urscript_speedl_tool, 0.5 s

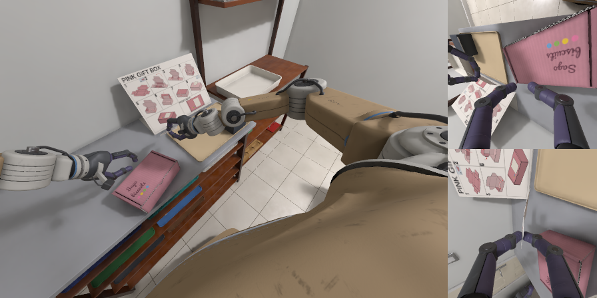R -219 437 438, -78 52 36, 39 84 -37, 0, tips 0 -7 146, 0 6 145. L -320 439 277, 24 80 55, -57 58 -59, 18, tips 0 17 146, 0 -17 146. Base. Head -32 52. Camera 599, 0 79 62, 100 0 0

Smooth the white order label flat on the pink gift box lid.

speedl(in_tool([-0.197, 0.030, -0.006, 0.09, -0.93, -0.32]), a=5) # right
rq_move(255) # right
set_thumb([0.000, 0.000, 0.000]) # right
set_index([0.000, 0.002, 0.002]) # right
speedl(in_tool([-0.024, -0.031, 0.016, -0.04, 0.00, 0.00]), a=5) # left
rq_move(226) # left
set_thumb([0.000, -0.005, -0.002]) # left
set_index([0.000, 0.007, -0.002]) # left
set_base([0.000, 0.000, 0.000])
set_head([0.00, 0.00])
